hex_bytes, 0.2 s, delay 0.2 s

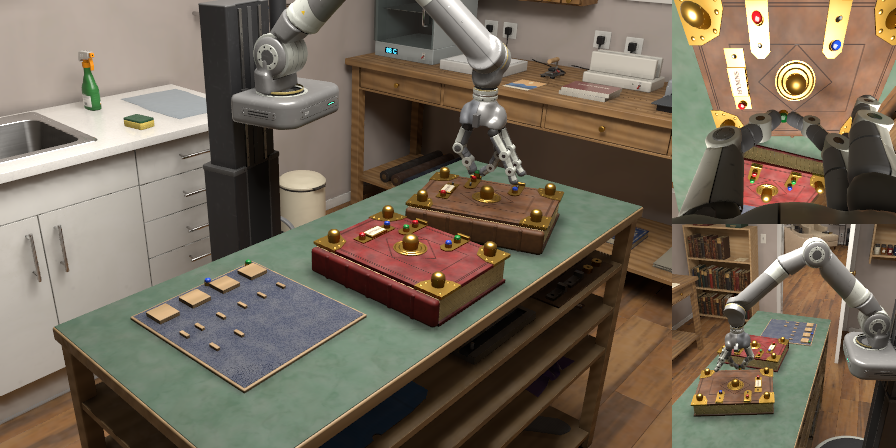R 363 593 1643, 0 100 0, 88 0 -48, 6, tips 0 -16 175, 30 102 174, 0 13 177, -30 99 175. Base. Camera 1616, 0 42 91, 100 0 0

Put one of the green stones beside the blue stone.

A0D93A83D7FB80B7D0FFF800800800800800800800800800800800800800800800
